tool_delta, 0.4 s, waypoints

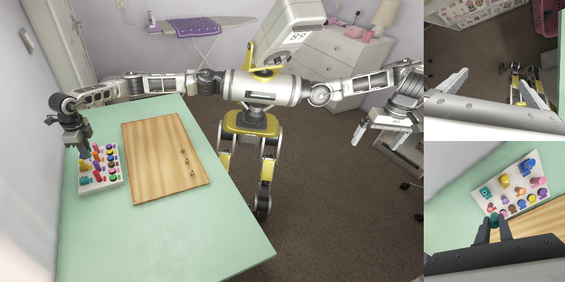R -448 605 597, 0 100 0, -9 0 100, 18. L 542 484 542, 0 100 0, -99 0 15, 110. Base. Camera 781, 2 67 74, 100 -3 0

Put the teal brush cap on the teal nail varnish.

R544479537500500472482 L500500500 B500500500
